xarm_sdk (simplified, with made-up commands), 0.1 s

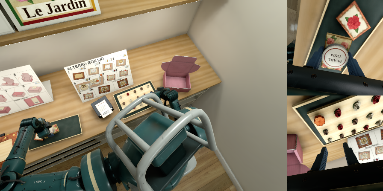R 377 -248 135, 58 11 -81, 1 99 14, 40. L 424 485 69, 0 0 -100, 99 13 0, 55. Base. Camera 59 90 1063, 32 -25 -91, -43 -90 9
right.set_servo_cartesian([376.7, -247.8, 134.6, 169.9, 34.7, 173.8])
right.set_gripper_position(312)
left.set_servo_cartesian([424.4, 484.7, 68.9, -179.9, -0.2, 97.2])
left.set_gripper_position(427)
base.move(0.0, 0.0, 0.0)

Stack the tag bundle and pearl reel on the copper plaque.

right.set_servo_cartesian([376.7, -248.0, 134.6, 169.9, 34.7, 173.8])
left.set_servo_cartesian([428.4, 497.1, 71.9, -179.9, -0.2, 106.2])
left.set_gripper_position(351)
